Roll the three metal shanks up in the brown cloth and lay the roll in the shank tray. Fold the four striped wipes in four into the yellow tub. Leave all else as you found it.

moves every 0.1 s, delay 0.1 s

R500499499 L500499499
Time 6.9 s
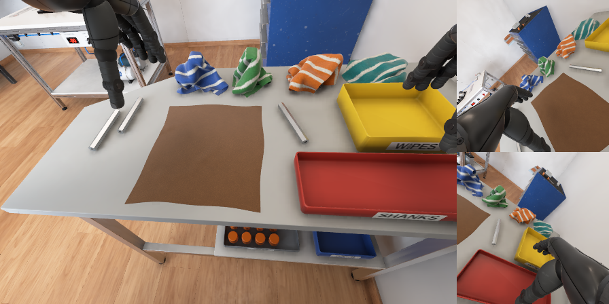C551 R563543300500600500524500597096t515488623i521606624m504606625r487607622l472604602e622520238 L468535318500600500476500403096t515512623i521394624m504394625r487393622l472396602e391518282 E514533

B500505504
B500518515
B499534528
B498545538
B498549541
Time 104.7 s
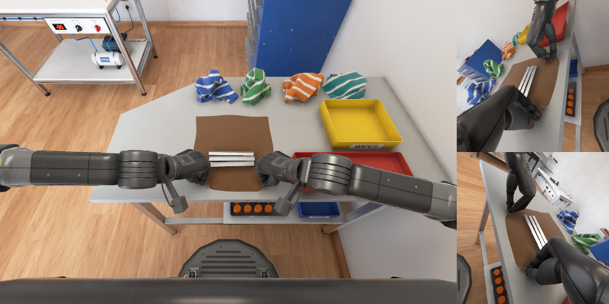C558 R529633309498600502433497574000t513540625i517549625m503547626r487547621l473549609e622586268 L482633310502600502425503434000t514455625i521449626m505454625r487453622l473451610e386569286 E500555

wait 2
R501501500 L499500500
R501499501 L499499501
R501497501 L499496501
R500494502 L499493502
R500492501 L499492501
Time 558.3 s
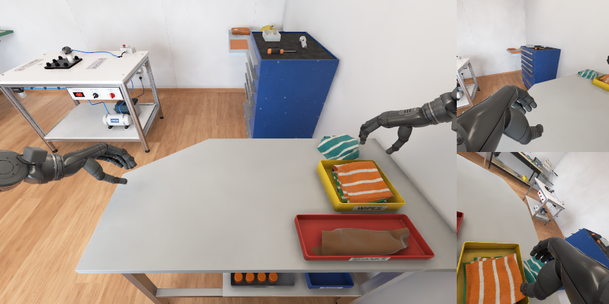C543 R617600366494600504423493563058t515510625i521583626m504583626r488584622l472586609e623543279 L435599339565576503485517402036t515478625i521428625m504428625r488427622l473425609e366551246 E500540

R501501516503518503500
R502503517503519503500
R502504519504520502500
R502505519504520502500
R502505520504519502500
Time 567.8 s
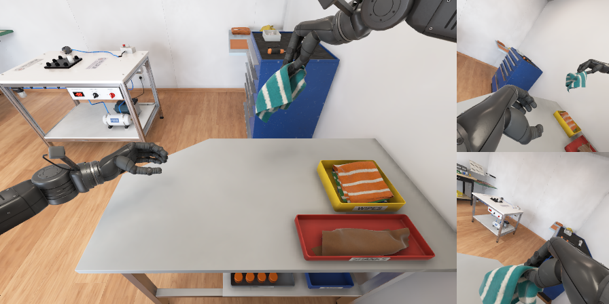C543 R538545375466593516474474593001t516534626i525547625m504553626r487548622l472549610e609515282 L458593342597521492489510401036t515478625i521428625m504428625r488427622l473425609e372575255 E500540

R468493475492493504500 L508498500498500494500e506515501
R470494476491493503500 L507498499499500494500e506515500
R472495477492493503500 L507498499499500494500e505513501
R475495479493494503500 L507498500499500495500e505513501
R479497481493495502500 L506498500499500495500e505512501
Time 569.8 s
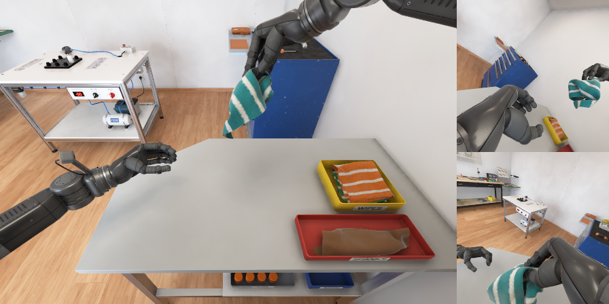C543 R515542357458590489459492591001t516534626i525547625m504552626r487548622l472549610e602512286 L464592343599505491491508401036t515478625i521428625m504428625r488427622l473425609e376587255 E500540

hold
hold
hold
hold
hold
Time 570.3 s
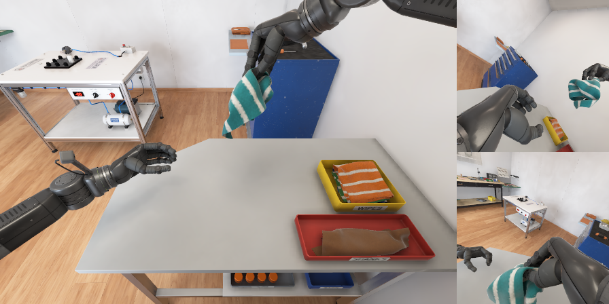C543 R515542357458590489459492591001t516534626i525547625m504552626r487548622l472549610e602512286 L464592343599505491491508401036t515478625i521428625m504428625r488427622l473425609e376587255 E500540

R501498498501502500500 L502498499499501499500t500497500i500501500m500501500r500502500
R502498498501504500500 L503498500497501498500r500504500l500505500
R503499497501507501500 L505497501495500497500t500492498i500504499m500502499e502502502
R504499497501509501500 L505496502493500497500t500498500i500502500m500502500l500501500e502503503
R504498496502510501500 L507495502492500497500t500496500i500502500m500501500l500501500e503503503
R504499497502511501500 L507495503491500496500t501491498i500504499m500502499e503502504
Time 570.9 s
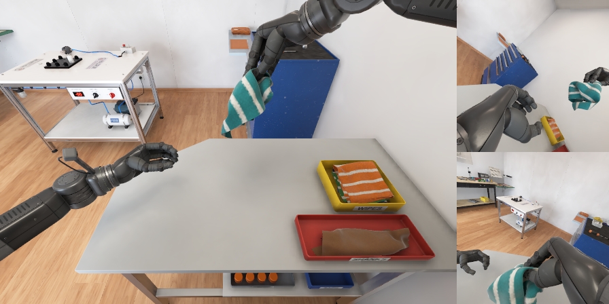C543 R516542357457590494467490594001t516534626i525547625m504552626r487548622l472549610e603510283 L465591343599501490490501401027t515473624i521431625m504430625r488431622l473429609e377588256 E500540

R504499497502512501500 L508495503491499495500t500501500i500501500m500502500e503502505
R504500497502513501500 L508496504490499495500e503502505
R504499496502513501500 L509495504489499495500i500499501e503501506
R504498496503513501500 L509494504489499495500e503500506
R505499496503514501500e496488489 L510495504489499495500e502500506
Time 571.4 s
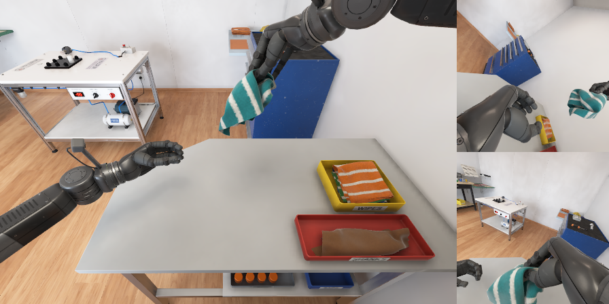C543 R517542356455589505486487598001t515534626i525547625m504553626r487548622l472549610e602502277 L468590345599492491490487401026t515473624i521432625m504432625r488431622l473430609e379589259 E500540

R505498497502514501500e498494494 L509494504489499495500e502499507
R504499497502513501500e499498498 L509494504489498495500e502499507
R503499497502513501500e499499500 L510494504490498495500e502497507
R503499497502512500500 L510494505490498496500e501494509
R503499497502513500500 L510493506490498496500e500490511
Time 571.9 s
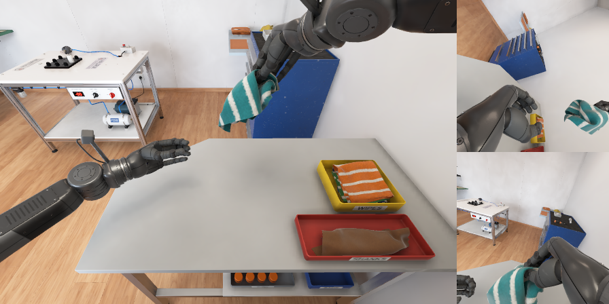C543 R519541355457588521511482598000t515534625i525547625m504553626r487548622l472549610e601499274 L473586348598481497491467406027t515474624i521432626m504432625r488431622l473430609e380589262 E500540

R503499497503513500500e494495500 L511493506490497495500e500487513
R504499496503513500500e496500504 L512493507490497495500e500484514
R504500497502513500500i494490496 L513493508489497495500e500481516
R504500497502514500500 L513492509489496496500e501478518
R503500497503514500500 L513492508489496496500
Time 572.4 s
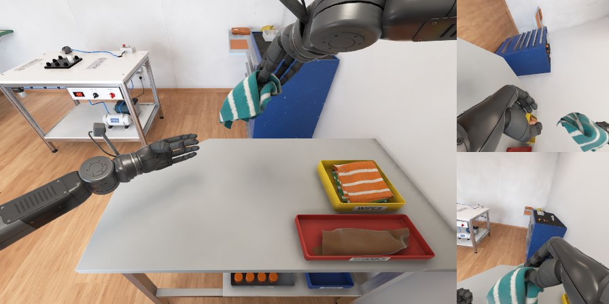C543 R521541355462587533531478593000t514535625i525547625m504553626r487548622l472549610e598497274 L478584352596474504491453412027t515474624i521432626m504432625r488431622l473430609e380582269 E500540

R503499496503513500500t505527490i498487495 L513492508489496496500
R503499497502512500500 L513493508489496496500
R503499497502512499500 L512492508490495496500
R503499497502511499500 L511493507491496497500
R502499497502510499500e489498504 L510494506493497497500
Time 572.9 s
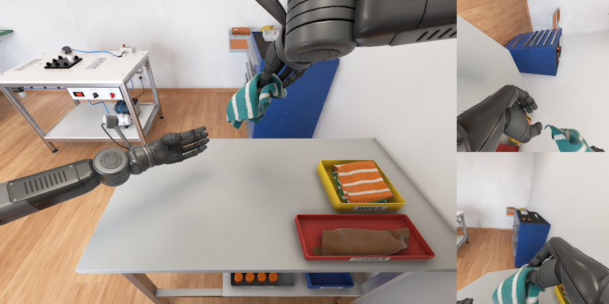C543 R523541354472585545553474581001t510535625i517549625m504553627r487548622l472549610e591492275 L485580358593468518493436423027t515474624i521432626m504432625r488431622l473430609e382569278 E500540

R502499497501508500500 L508494505494497498500
R502499498501506500500e496503507 L507496504495497499500e506479511
L505496502e504484507
Le502494503
hold
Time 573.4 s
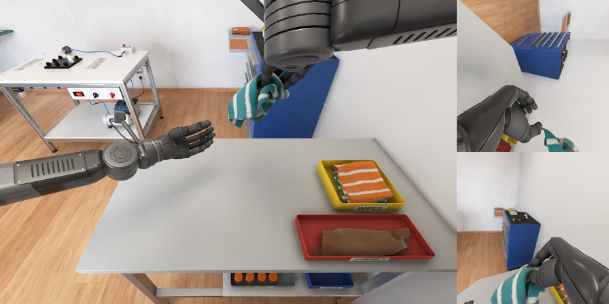C543 R523541354479584550562472573001t510535625i517549625m504553627r487548622l472549610e587492277 L488578361591467526494429430027t515474624i521432626m504432625r488431622l473430609e385559284 E500540

hold
hold
hold
hold
hold
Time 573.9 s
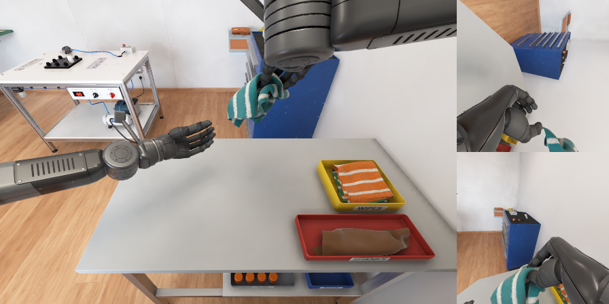C543 R523541354479584550562472573001t510535625i517549625m504553627r487548622l472549610e587492277 L488578361591467526494429430027t515474624i521432626m504432625r488431622l473430609e385559284 E500540

hold
hold
L502500498502499498500i500501500r500502500l500502500
L504502497504497497500t500494499i500504499m500501500
L506504496506496496500t500499500i500501500l500501500
L506502496507495496500t500494499i500503499m500501500
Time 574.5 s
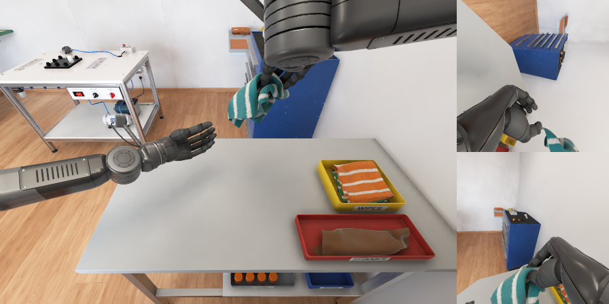C543 R523541354479584550562472573001t510535625i517549625m504553627r487548622l472549610e587492277 L489578360589464527494432427023t515471624i521434625m504433625r488433622l473431609e385563284 E500540

L507504496508495495500t500502500i500499500
L509504496509495494500
L510505496510494493500t500503501
L510504496510494493500e513530501
L510504496510495493500
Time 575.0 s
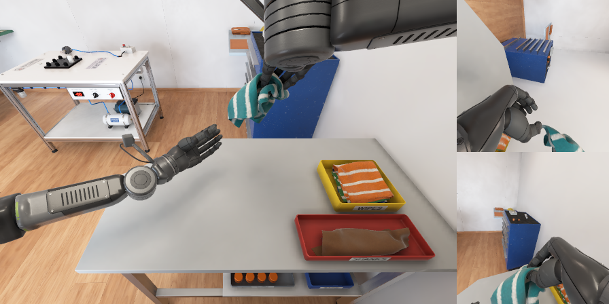C543 R523541354479584550562472573001t510535625i517549625m504553627r487548622l472549610e587492277 L493580359582451528495444417024t515473624i521434625m504433625r488433622l473431609e389577284 E500540

L510503497510495494500
L510503497509496494500
L510502498507497495500
L510502498506497495500
L509500499505498496500
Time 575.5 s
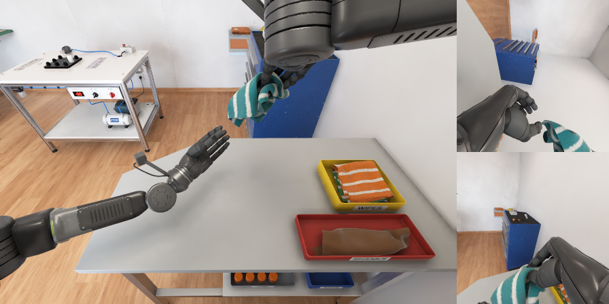C543 R523541354479584550562472573001t510535625i517549625m504553627r487548622l472549610e587492277 L497582358575439526496458410024t515473624i521434625m504433625r488433622l473431609e396589284 E500540

L509498499504499497500
L509496500503499498500
L510494500503499498500
L511492501503499498500
L511490502
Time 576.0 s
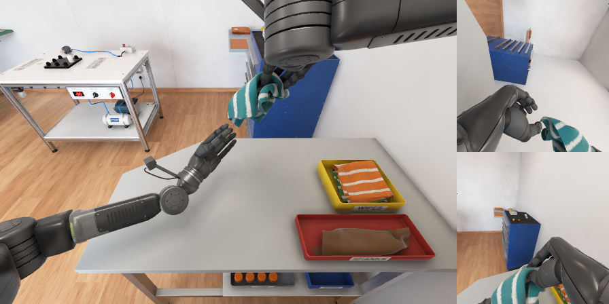C543 R523541354479584550562472573001t510535625i517549625m504553627r487548622l472549610e587492277 L502580358571433523496464407024t515473624i521434625m504433625r488433622l473431609e402594286 E500540

L510489502502499499500
L509489502502499499500
L509489502502500499500
L507491502501500499500
L506493501
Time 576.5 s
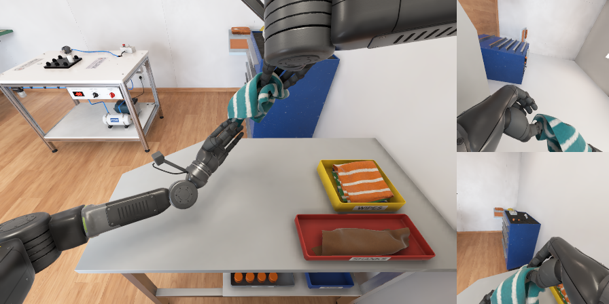C543 R523541354479584550562472573001t510535625i517549625m504553627r487548622l472549610e587492277 L506575360569431521496467406024t515473624i521434625m504433625r488433622l473431609e407594289 E500540

L503495500
Le500496502
hold
hold
hold
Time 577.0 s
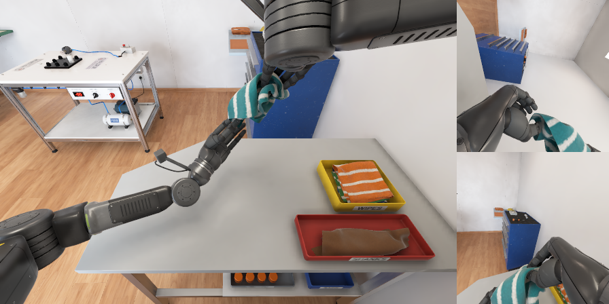C543 R523541354479584550562472573001t510535625i517549625m504553627r487548622l472549610e587492277 L508574360569431522496467406024t515473624i521434625m504433625r488433622l473431609e408594291 E500540

hold
hold
L499499499
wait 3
Lt500495500i500503500m500504500r500506500l500505500
hold
Lt500495500i500504500m500505500r500506500l500505500
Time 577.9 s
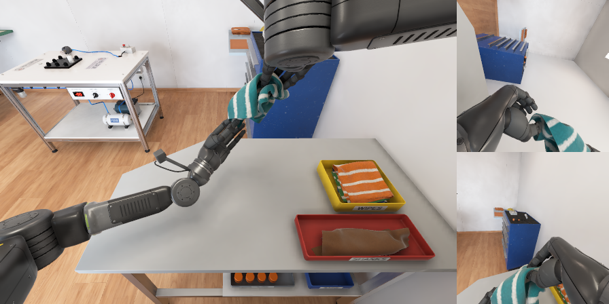C543 R523541354479584550562472573001t510535625i517549625m504553627r487548622l472549610e587492277 L507574360569431522496467406023t515472624i521434625m504434625r488435622l472432609e408594290 E500540

Lt500495500i500504500m500505500r500506500l500506500
Lt500496500i500504500m500505500r500506500l500505500
Lt500496500i500504500m500505500r500506500l500506500
Lt500495500i500504500m500505500r500506499l500506500
Lt500495500i500504500m500505500l500506500
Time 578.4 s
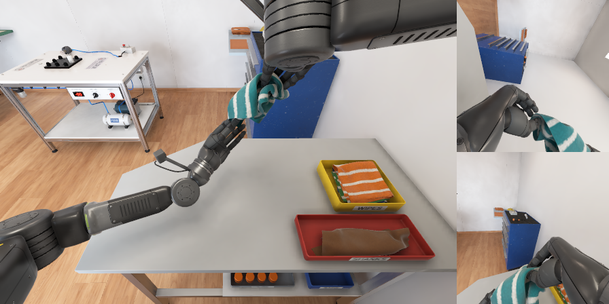C543 R523541354479584550562472573001t510535625i517549625m504553627r487548622l472549610e587492277 L507574360569431522496467406008t515464624i521441625m504442625r488445622l472441609e408594290 E500540

Lt500495500i500504500m500505500
Lt500495500i500504500m500505500r500504500l500506500
Lt500494500i500505500m500505500r500504500
Li500505500m500506500
Li500507499r500502500
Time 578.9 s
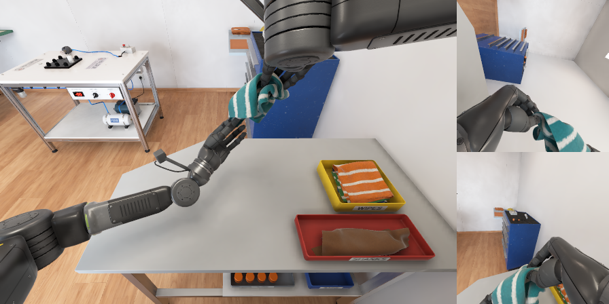C543 R523541354479584550562472573001t510535625i517549625m504553627r487548622l472549610e587492277 L507574360569431522496467406000t516460626i521445626m504448626r488451621l472450610e408594290 E500540

Lt499497498i500508498
Lt500486496i499509497m500506497
Lt501476492i498512495m500507496
Lt502469489i498514494m501508495
Li498516494
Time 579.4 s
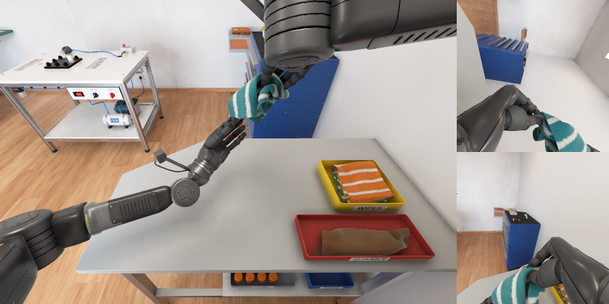C543 R523541354479584550562472573001t510535625i517549625m504553627r487548622l472549610e587492277 L507574360569431522496467406000t516461626i522448626m504452627r488453621l472451610e408594290 E500540

hold
hold
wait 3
L501498498
hold
hold
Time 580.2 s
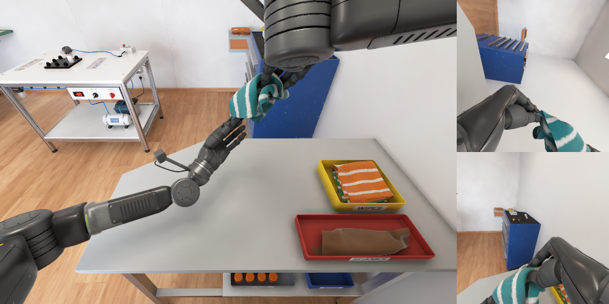C543 R523541354479584550562472573001t510535625i517549625m504553627r487548622l472549610e587492277 L507574360569431522497467406000t516457626i521446627m504452626r488453621l472451610e408594290 E500540

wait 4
R500500499 L497499500498501502500
R500500499500498500500 L495498501495502504500
R499500499499497500500 L492496501493503507500
R499500499499496501500 L491495501492504508500
R500501499499495501500 L489494502491505510500
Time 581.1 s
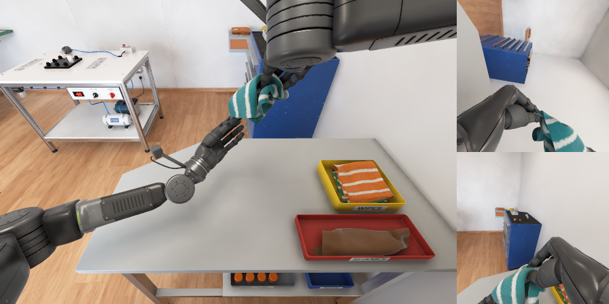C543 R523542354478584549561473575001t510535625i517549625m504553627r487548622l472549610e588493277 L506574361573436524496461408000t516457626i521446627m504452626r488453621l472451610e404590290 E500540

R500502499500494501500 L489494503491506511500
R499502499499493501500 L489493503492507511500
R499503499499494501500 L489494503493508511500
R499502499499494501500 L489493503495508511500
R499502499499493501500 L489493503498508511500
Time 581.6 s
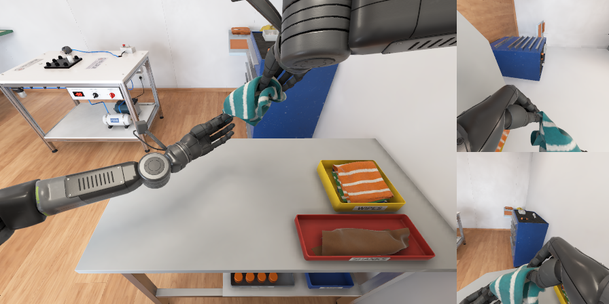C543 R523543354472585545554475580001t510535625i517549625m504553627r487548622l472549610e593495277 L501572362584452524495449414000t516457626i521446627m504453625r488453621l472451610e394574290 E500540

R500503499499492501500 L490492503500508512500
R500505499499492501500 L491491503501509512500
R499506499498492502500 L492488504502509512500
R498506498498492502500 L492488504503509513500
R499507498498491502500 L492487504503509513500
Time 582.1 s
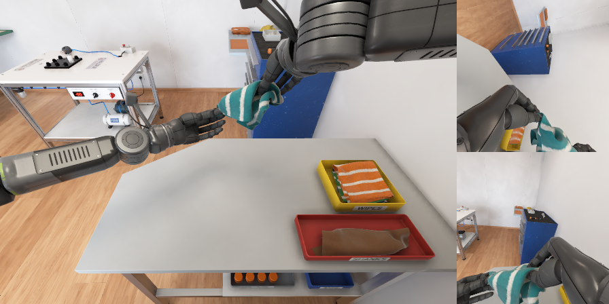C543 R522546354464585539542478588001t511535625i517549625m504553627r487548622l472549610e598499277 L496569364596472510493446416000t516457626i521446627m504453625r488453621l472451610e390561289 E500540

R499507498498491502500 L492487504503510513500e499488500
R499507498498491503500e510508500 L492487503504510513500e500492502
R498507498498492503500 L493487502504509513500e502491502
R499507498498492502500 L494487501504509512500e504488504
R499507498498493502500 L496488501504509512500
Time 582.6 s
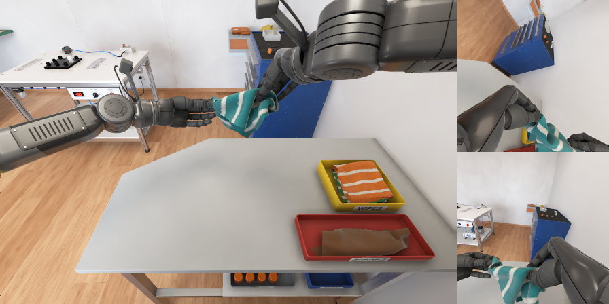C543 R520550353456585529529483594001t511535625i517549625m504553627r487548622l472549610e603504277 L492564366600495493491449414000t516457626i521446627m504453625r488453621l472451610e389554289 E500540

R500506499498494502500 L497489501505509511500
R499506499499494502500 L497488500506509511500
R499507499499494502500 L497489500507509512500
R499507498499494503500 L497488500508510512500
R499507498498494503500 L498488499508510512500
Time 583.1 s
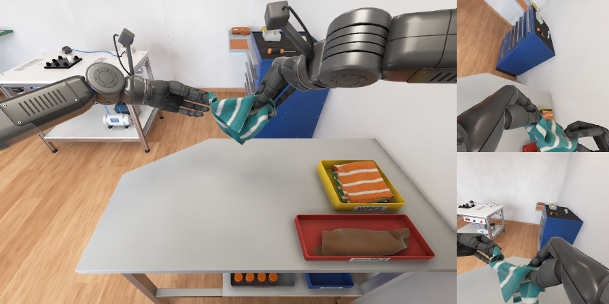C543 R519554352450584522519486597001t511535625i517549625m504553627r487548622l472549610e607508278 L490560366596516478487455412000t516457626i521446627m504453625r488453621l472451610e392548292 E500540

R499507498498494503500 L498488499508510512500
R499507499499495503500 L498488498509509511500
R499507499499495503500 L498489498510509511500
R499507498499495502500 L498489498510509510500
R499506498498495502500 L498489498510508510500
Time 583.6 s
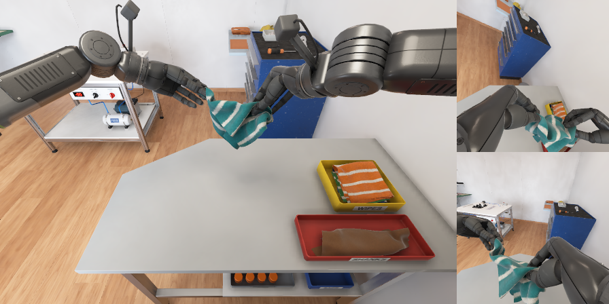C543 R518558352445582515511489599001t511535625i517549625m504553627r487548622l472549610e610513279 L488556365587537467481464409000t516457626i521446627m504453625r488453621l472451610e397543295 E500540

R499506499498496503500 L498490498509507509500
R499505499499496503500 L499491498509507508500
R500505499499497502500 L500493497508506507500
R500504499499497502500 L500493497507505506500
R500503499 L500494497506504505500
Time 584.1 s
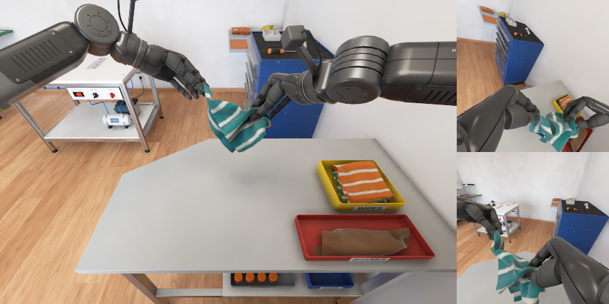C543 R518562352440580508503492600001t511535625i517549625m504553627r487548622l472549610e612517280 L487552365574557464472477407000t516457626i521446627m505453625r488453621l472451610e400539296 E500540

R499502498500499501500 L500495498505503504500
R499501498 L500497498503502502500
hold
hold
hold
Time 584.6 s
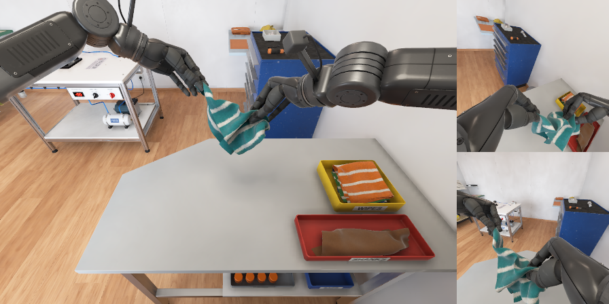C543 R517563351439579506501493600001t511535625i517549625m504553627r487548622l472549610e612518280 L486551364569563465469482407000t516457626i521446627m505453625r488453621l472451610e401537297 E500540

hold
hold
hold
hold
R499499499
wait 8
R502499498500499501500t506525491i502488495m500493496r500501500l500501500 L499498499502501502500
R504499498t505512495i503499499m500502498r499509501l498509501 L499497498503502504500
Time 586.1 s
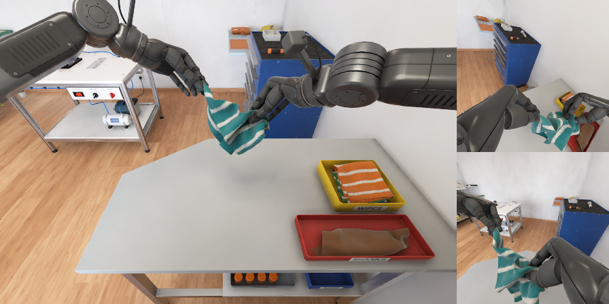C543 R517563351439579506501493600001t511535625i517549625m504553627r487548622l472549610e612518280 L486551364569563465469481407000t516457626i521446627m505453625r488453621l472451610e401537297 E500540

R506499498500499502500t504494499i503516501m500514499r499517501l498522501 L500496498504503506500e505490501
R506499498500499503500t504485499i503523500m500520500r500525501l501521500 L500496498504503508500
R507500498499498504500t503482500i501522499m500518499r501518500l502514499 L499495498505504509500
R508500498499498504500t501489501i501513500m500509500r501509499l501507499 L499495497506504510500
R508500498499499504500t500496500i500504500m500502500l501505499 L499495497507505511500
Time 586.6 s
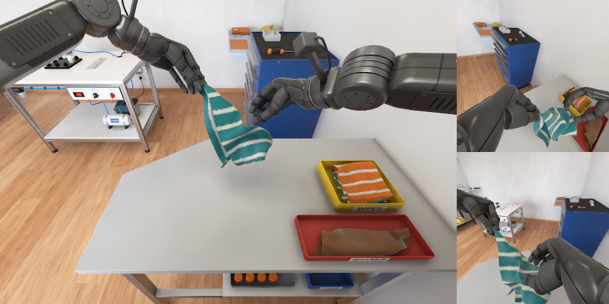C543 R519563351436577505500493600026t515527624i521566625m504569626r486569623l471570610e615520279 L486550364561571466467484407000t516457626i521446627m505453625r488453621l472451610e403533297 E500540

R509500498499499505500e508505493 L499494496508505512500
R509500497499499505500i500499500e508506493 L498494496508505512500
R510500498500499505500 L499495496508504513500
R509500497500498505500 L499495496508504513500
R510501497499498505500 L500496496509504514500
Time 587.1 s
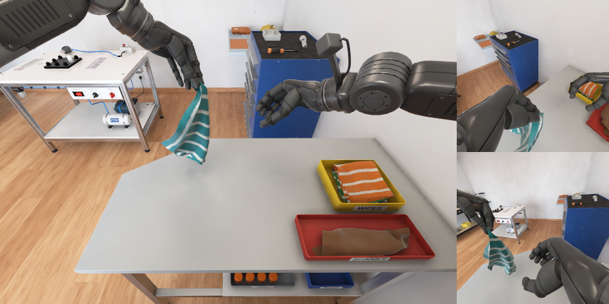C543 R524563350429571502498495600039t515520624i521573625m504573625r487573622l473576609e620524275 L484548363541587472462489408000t516457626i521446627m505453625r488453621l472451610e406526297 E500540

R509500497499499505500 L500496496509505514500e507484497
R509501497499499505500 L500496496509504513500
R508501497499499505500 L499496496508503513500
R507502497499500505500 L499498495508503512500
R506501497499500505500 L500498496507503512500
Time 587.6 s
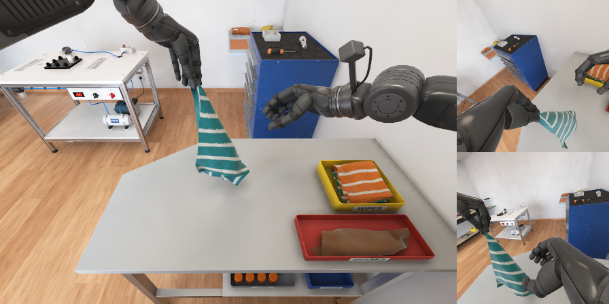C543 R528564349423564499496496600038t515520624i521573625m504573625r487573622l473576609e624530272 L483548362517597484457493410000t516457626i521446627m505453625r488453621l472451610e409520296 E500540

R506503496499500505500 L500499495507503512500
R507506496499500505500 L500499495508502512500
R507509496499501505500 L500500495508502513500
R507511495499502506500 L501501495508502514500
R506513495500502506500 L501501495508502514500e509487496
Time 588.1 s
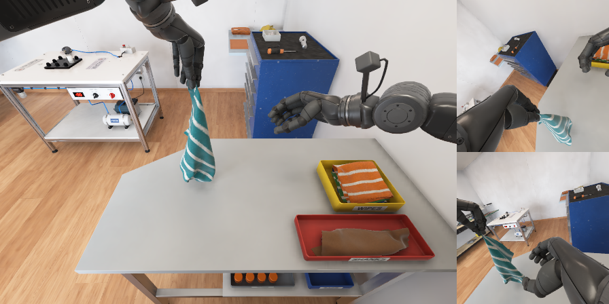C543 R532567348418557499497498600038t515520624i521573625m504573625r487573622l473576609e628535269 L482547361495600498455496411000t516456625i521446627m505453625r488453621l472451610e411514294 E500540

R507516494499502506500 L501501494509502513500e508486495
R506517494499502506500 L500501494509502513500
R506517494499503506500 L500502494509502513500
R505518494499503506500 L500502495508502514500
R505518495500503506500 L500502495508502514500
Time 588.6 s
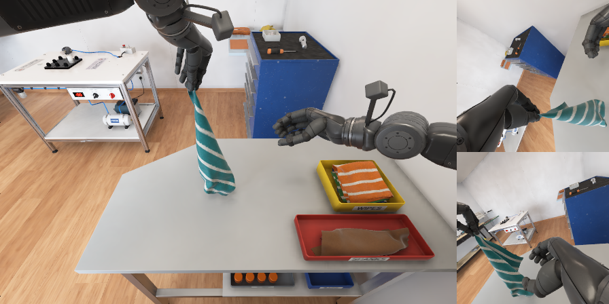C543 R535575346412548501501499600038t515520624i521573625m504573625r487573622l473576609e631541265 L482549360472595513452498412000t516456625i521446627m505454625r488453621l472451610e415508292 E500540

R505519495500503505500 L500503494508501513500
R505518495500503505500e504516494 L500503494507501511500e505495499
R503516494500503505500e505525492 L500502495506501510500e510491497
R502515495500503504500e505529491 L499502496506500509500e507493497
R503513495500503503500e504527491 L500501496506501509500e510492498
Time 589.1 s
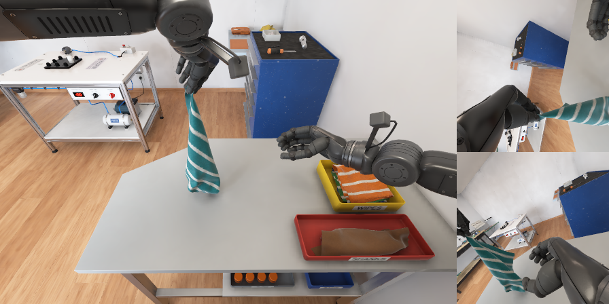C543 R538583344408540505505499600038t515520624i521573625m504573625r487573622l473576609e633549262 L482550358455586525450499413000t516455625i521446627m505454625r488453621l472451610e420504291 E500540

R503512496500503503500e503523491 L500502497504501507500
R502509497500502503500 L499501497503500506500
R500505498
L499500498501500501500
L499499499
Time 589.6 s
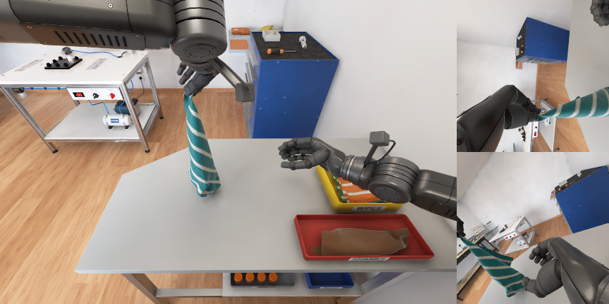C543 R539590343406534509509500600038t515520624i521573625m504573625r487573622l473576609e634559258 L482551357444576532450500413000t515455625i521446627m504453625r488453621l472451610e424502291 E500540

hold
hold
hold
hold
hold
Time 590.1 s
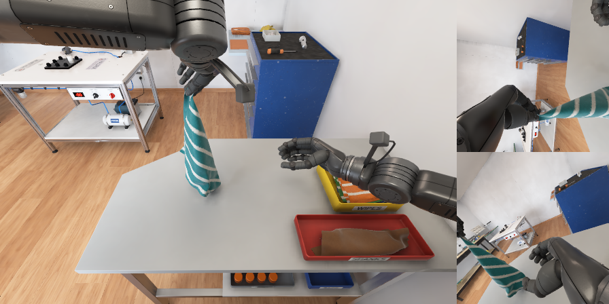C543 R539590343406534509509500600038t515520624i521573625m504573625r487573622l473576609e634559258 L482551357444576532450500413000t515455625i521447627m504453625r488453621l472451610e424502291 E500540

R498499499
hold
hold
hold
hold
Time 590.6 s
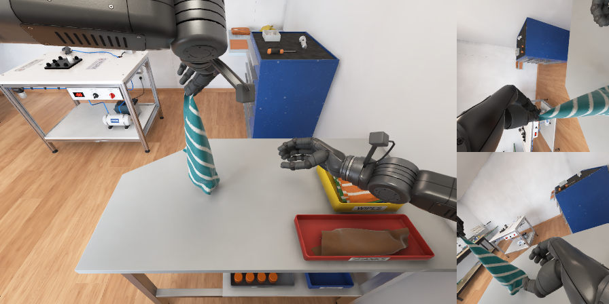C543 R539590343406534509509500600038t515520624i521573625m504573625r487573622l473576609e634559258 L482551357444576532450500413000t515455625i521447627m504453625r488453621l472451610e424502291 E500540

hold
hold
hold
hold
hold
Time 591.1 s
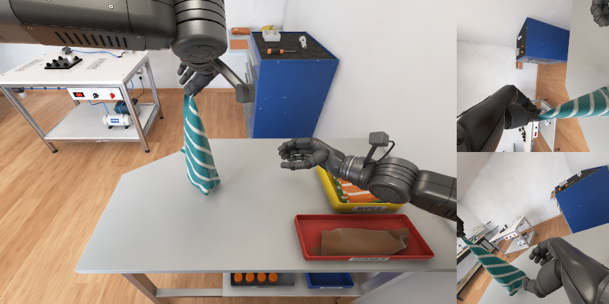C543 R539590343406534509509500600038t515520624i521573625m504573625r487573622l473576609e634559258 L482551357444576532450500413000t515455625i521447627m504453625r488453621l472451610e424502291 E500540

hold
hold
hold
hold
hold
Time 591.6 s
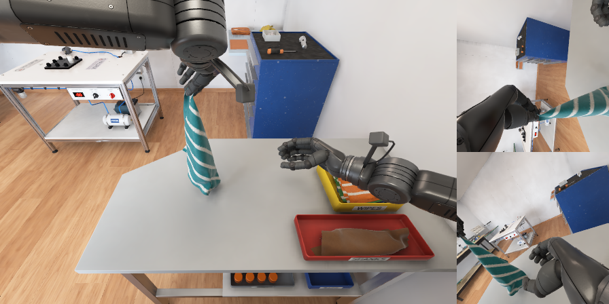C543 R539590343406534509509500600038t515520624i521573625m504573625r487573622l473576609e634559258 L482551357444576532450500413000t515455625i521447627m504453625r488453621l472451610e424502291 E500540

hold
hold
hold
hold
hold
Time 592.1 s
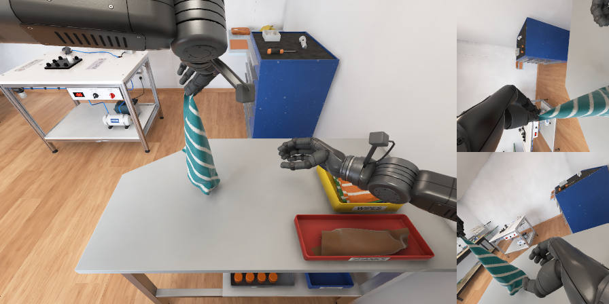C543 R539590343406534509509500600038t515520624i521573625m504573625r487573622l473576609e634559258 L482551357444576532450500413000t515455625i521447627m504453625r488453621l472451610e424502291 E500540

hold
hold
hold
R498499499500501500500t500501500i500499500m500498500r500497500l500498500 L499499499500498500500
R498499498i500499500m500499500r500496500l500496500 L499499499499496499500
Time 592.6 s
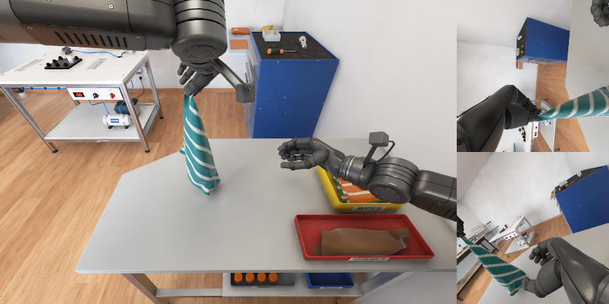C543 R539590343406534509509500600038t515520624i521573625m504573625r487573622l473576609e634559258 L482551357444576532450500413000t515455625i521447627m504453625r488453621l472451610e424502291 E500540

R497500497500501500500t500506499i500497499m500498499 L499499500499494499500
R497499497500502499500t500501500i500498500m500497500 L499498500499493499500
R496500497t500501500i500499500m500499500 L499499500498492500500
R497499497500502500500t500508499i500496500m500497500 L499498500498491499500
R497500497500502500500t499500500i500501500m500499500 L498498501498490499500t503476490
